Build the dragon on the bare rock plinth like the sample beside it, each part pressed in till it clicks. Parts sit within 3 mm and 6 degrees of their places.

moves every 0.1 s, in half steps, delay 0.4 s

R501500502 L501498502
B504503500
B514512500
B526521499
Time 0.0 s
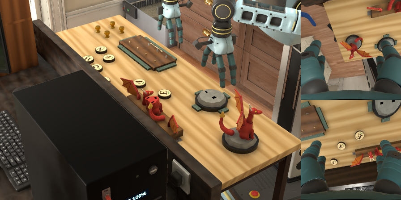C535 R521729690500600500535500407112t519434631i519566631m481566631r481434631e544660762 L555707583500600500464500593112t519566631i519434631m481434631r481566631e630665576

B533527499
B531526499
L501502496 B522519500
hold
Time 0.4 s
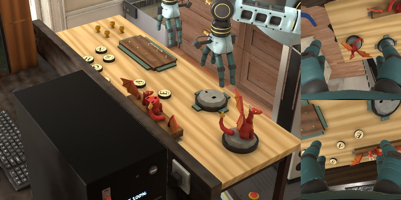C535 R519729688500600499535499406112t519434631i519566631m481566631r481434631e542660760 L553706581500600500464500593112t519566631i519434631m481434631r481566631e629665574

hold
R510494517
hold
hold
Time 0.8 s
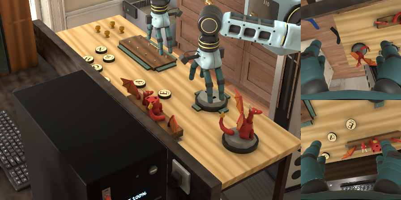C535 R510730672501600501535501406112t519434631i519566631m481566631r481434631e535660746 L544709564501600501465499593112t519566631i519434631m481434631r481566631e621665561

hold
hold
hold
hold
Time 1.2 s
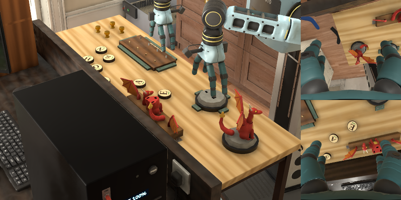C535 R512729676500600500535500406112t519434631i519566631m481566631r481434631e535660747 L546707569500600500465500594112t519566631i519434631m481434631r481566631e621665560

hold
hold
hold
hold
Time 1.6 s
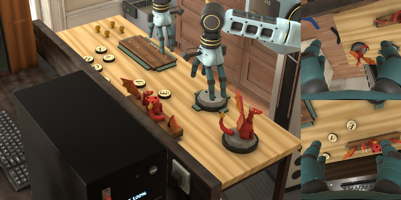C535 R512729674500600500535500406112t519434631i519566631m481566631r481434631e535660746 L545707567500600500465500594112t519566631i519434631m481434631r481566631e621665560

R502502494500472500500t500508500i500492500m500492500r500508500 L500506508498500501500t500492500i500508500m500508500r500492500
R499508487500440500500t500512500i500488500m500488500r500512500 L494516515495500503500t500488500i500512500m500512500r500488500
R496514476500402500500t500511500i500489500m500489500r500511500 L488528520495500505500t500488500i500512500m500512500r500488500
R493518467500380500500t500511499i500489499m500489499r500511499 L483534522492500506500t500489500i500511500m500511500r500489500
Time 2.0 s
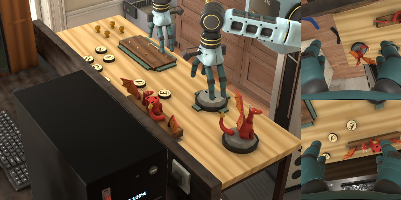C535 R511729674500600500535500406112t519434631i519566631m481566631r481434631e535660746 L545707567500600500465500594112t519566631i519434631m481434631r481566631e621665560

R492520462500364500500t500511500i500489500m500489500r500511500 L480542528492502508500t500489500i500511500m500511500r500489500
R492520462498358501500t500511500i500489500m500489500r500511500 L479546531489502509500t500489500i500511500m500511500r500489500
R494520463498354501500t500512500i500488500m500488500r500512500e486530463 L476550535489502511500t500489500i500511500m500511500r500489500
R494522463498354501500t500510500i500489500m500489500r500511500e488526461 L475552537489500511500t500489500i500511500m500511500r500489500
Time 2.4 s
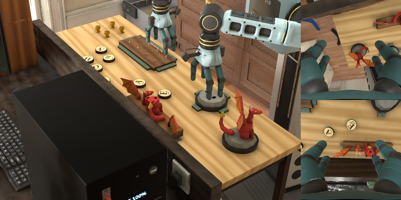C535 R511731672500600501566500425093t519446631i519555632m481555632r481445632e533662744 L544710569499600498465502594092t519554631i519445631m481445631r481555631e620666560

R494522463500354500500t500504500i500493500m500493500r500507500 L473554538489500511500t500489500i500511500m500511500r500489500
R492520462500354500500t500518497i500472495m500472495r500528495 L473556538489500511500t500488500i500511500m500511500r500489500
R492520462498354499500t500505499i500493499m500493499r500507499 L473556538489502511500t500488500i500512500m500512500r500488500
R492520462498354501500t500499500i500502500m500502500r500498500 L473556538489502511500t500494500i500512500m500512500r500488500
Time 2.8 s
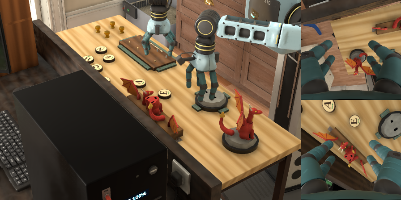C535 R509734665500600500600500496066t519460631i519542631m481542631r481458631e531667739 L539718574493599491465506594067t519540631i519457631m481457631r481543631e618667560

R494522463498354501500 L475556539489502511500t500494500i500506500m500506500r500494500
R494522463498354501500 L475556537487502511500i500506499m500506499r500494499e462504516
R494522463500354500500 L475556537487500511500t500492498i500510497m500510497r500490497e457506519
R492520462500354500500m500501500r500499500 L473554536489500511500t500498499i500502499m500502499r500498499e457504521
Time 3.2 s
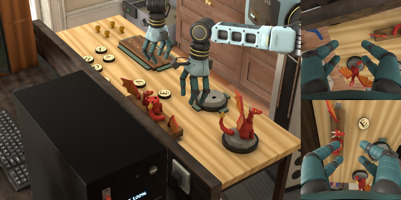C535 R508738658501600501569499572038t519472630i519525630m481525630r481475630e529671732 L534728579488598485465510593040t519526632i519470632m481470632r481530632e614668562

R492520462500354500500 L474552534489500511500t500501500i500501500m500501500r500499500
R494520463498354499500 L476548533491502510500i500498501m500498501r500502501
R494520463498354501500 L479542530491502510500
R494522463498354501500 L484536527492502508500
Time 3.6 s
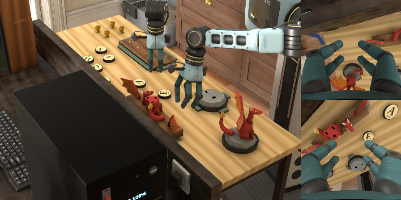C535 R507742652501600501493499600053t519465631i519535631m481535631r481465631e528677726 L530737585482596477465515592024t519520631i519479630m481479630r481521630e608669564

R494524463498354501500 L488528520492500506500
R492530462500354500500 L491522516495500505500
R494538463500358500500 L493514510
R493548465500368500500
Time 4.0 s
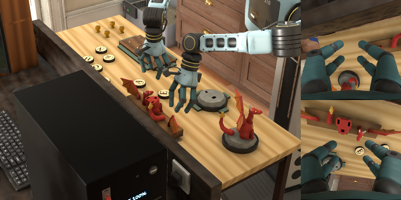C535 R505745645501600501421500561054t519465631i519535631m481535631r481465631e529681718 L525746590477593472464518592028t519522631i519478631m481478631r481522631e601671567

R497558474499396502500
R499564483498428501500
R500548494498460501500
hold
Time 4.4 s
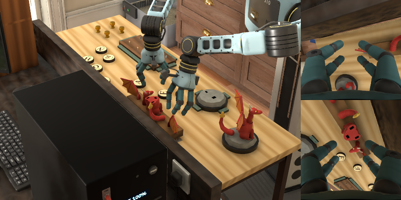C535 R503751639500600501401501483054t519465631i519535631m481535631r481465631e531686710 L523749592475592469464520591028t519522631i519478631m481478631r481522631e597672569

hold
R501500502
hold
hold
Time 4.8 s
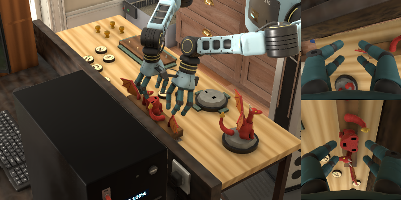C535 R503760635500600501417500445054t519465631i519535631m481535631r481465631e533692705 L523750592475592469464520591028t519522631i519478631m481478631r481522631e597672569

hold
hold
R503498505 L503498503
hold
R503498505 L503496503
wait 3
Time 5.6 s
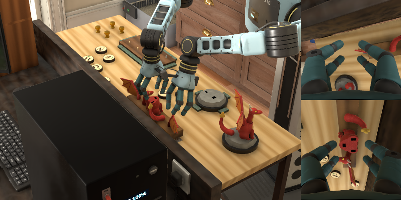C535 R503761635500600500417500444054t519465631i519535631m481535631r481465631e533692705 L523750592475592469464520591028t519522631i519478631m481478631r481522631e597672569

R503512503502500501500
R504526501
R504540501
R504546501500502500500
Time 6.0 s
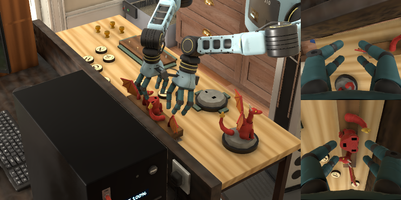C535 R503761636500600500417500444054t519465631i519535631m481535631r481465631e533692706 L523749592475592469464520591028t519522631i519478631m481478631r481522631e597672569

R503542503
R503532503
R501518502
hold
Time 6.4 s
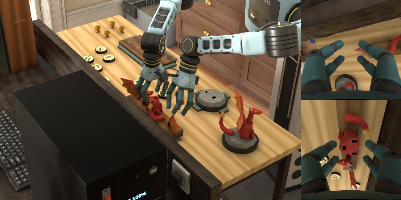C535 R503765636500600501417500444054t519465631i519535631m481535631r481465631e533694704 L523749592475592469464520591028t519522631i519478631m481478631r481522631e597672569

R501502502
Rt500506500i500494500m500494500r500506500
Rt500512500i500488500m500488500r500512500
Rt500512500i500488500m500488500r500512500
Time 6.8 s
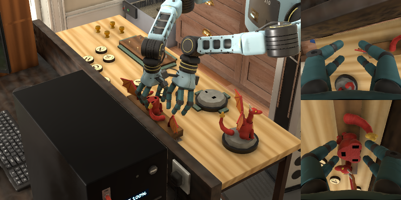C535 R503771636500600501417501445054t519465631i519535631m481535631r481465631e534697703 L523749592475592469464520591028t519522631i519478631m481478631r481522631e597672569

Rt500505500i500495500m500495500r500505500
Rt500510497i500483495m500483495r500517495
Rt500525489i500462481m500461481r500538481
Rt500536480i500448463m500448463r500551463
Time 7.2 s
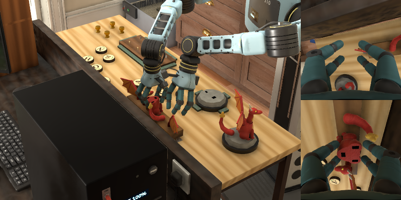C535 R503771636500600501417500445040t519473631i519528631m481528631r481472631e534698703 L523749592475592469464520591028t519522631i519478631m481478631r481522631e597672569

Rt500535479i500449462m500449462r500551462
Rt499534481r500550463
Rt498530484i500450463m500450463
Rt498529484
R501492502
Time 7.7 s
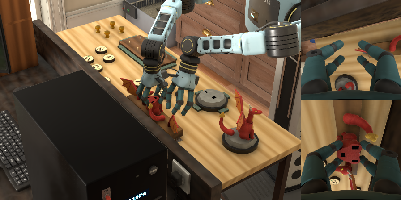C535 R503771636500600501417500445031t519478630i519525631m481524631r481476631e534698703 L523749592475592469464520591028t519522631i519478631m481478631r481522631e597672569

R501484502
R501474502
R501466502
R501464502
R503464503
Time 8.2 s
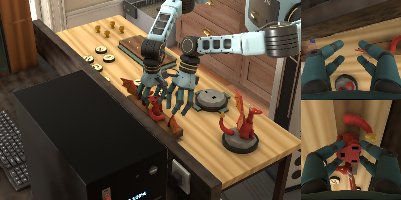C535 R503771636500600501417501445026t520481628i519524630m481524630r481476631e534698703 L523749592475592469464520591028t519522631i519478631m481478631r481522631e597672569

R503474503
R503484503
hold
hold
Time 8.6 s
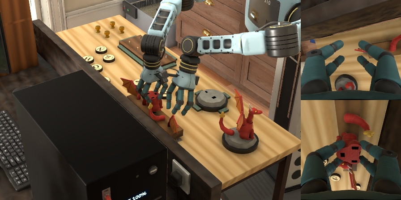C535 R503766636500600501417500445026t520481628i519524630m481524630r481476631e534695704 L523749592475592469464520591028t519522631i519478631m481478631r481522631e597672569

hold
R528498518500506500500e489488524
R559496535500514500500e478478548
R596496552500538500500
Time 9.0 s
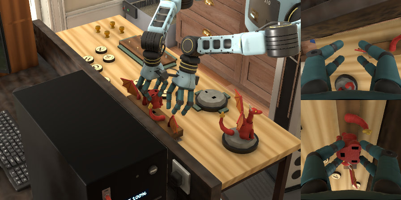C535 R503763636500600501417500445026t520481628i519524630m481524630r481476631e533694705 L523749592475592469464520591028t519522631i519478631m481478631r481522631e597672569

R620496561501560498500
R635498565501582498500
R640498564501594498500 L500500506
R639498560501600498500 L494504528
R636500557499602496500 L489508555
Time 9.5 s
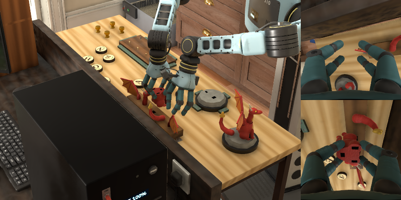C535 R510763639499600501413500451026t520481628i519524630m481524630r481476631e530691711 L523749592475592470464520591028t519522631i519478631m481478631r481522631e597672569

R629502553499604496500e497490526 L481512588499502502500
R623504551499602496500 L475516611501502502500
R612504544501598496500 L471518627
R598506536501592498500 L468524628502502501500
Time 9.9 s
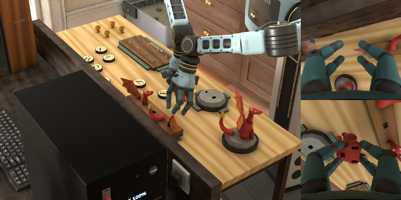C535 R533763649500600501400500499026t520481628i519524630m481524630r481476631e528687723 L523750593475592469464520591028t519522631i519478631m481478631r481522631e597672570

R575506523501576498500 L469536610502502501500
R552506515501558498500 L470550585
R531502507501534498500 L474560549501502502500
R516500502 L480560521
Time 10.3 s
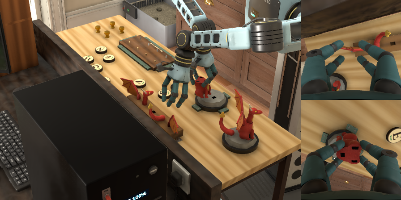C535 R553763658501600499416501554026t520481628i519524630m481524630r481476631e527686726 L519752610474592470464520591028t519522631i519478631m481478631r481522631e587673579

L489544503
hold
hold
hold
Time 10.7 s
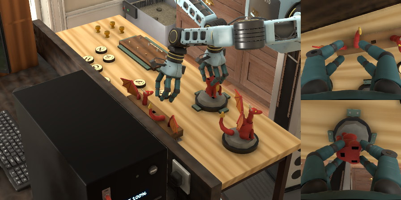C535 R563765661501600499441501581026t520481628i519524630m481524630r481476631e527687725 L514759625474592470465520592028t519522631i519478631m481478631r481522631e577679591

hold
hold
L500498500
R502500499
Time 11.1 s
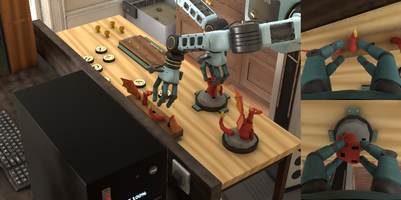C535 R563765661502600499443502582026t520481628i519524630m481524630r481476631e527687725 L512765626473592471465519592028t519522631i519478631m481478631r481522631e576682592

hold
hold
hold
R502502501498502499500 L499518498
R502508499 L491538493501500498500
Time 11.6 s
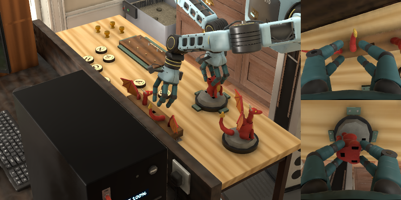C535 R563765661502600499443502582026t520481628i519524630m481524630r481476631e527687725 L512765626473592471465519592028t519522631i519478631m481478631r481522631e576682592

R502512499 L486558490
R501512498 L482564489
R502510501 L487558488
R502510501 L490546491t500495500i500505500m500505500r500495500
R502510501 L495526495
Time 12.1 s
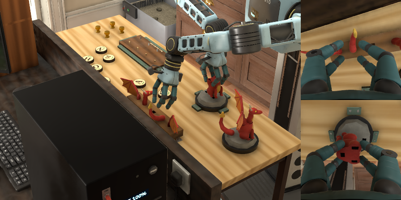C535 R563765661502600499443502582026t520481628i519524630m481524630r481476631e527688725 L511768625473592471465519592028t519522631i519478631m481478631r481522631e575684593

R502510501 L499512498t500495500
Lt500495500i500505500m500505500r500495500
Lt500495500i500505500m500505500r500495500
Lt500495500m500499500r500501500
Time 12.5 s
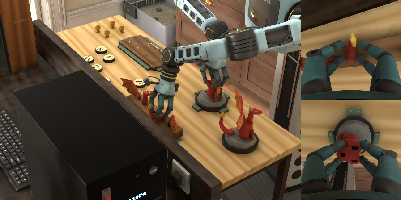C535 R563767660502600499443502582026t520481628i519524630m481524630r481476631e527689725 L508778623474592471465519592027t519521631i519479631m481479631r481521631e574691595

Lt500500499i500505500m500499500
Lt500492497i500511496m500513496r500488496
Lt500478489i500531482m500535481r500466482
Lt500466478i500544463m500547463r500453463
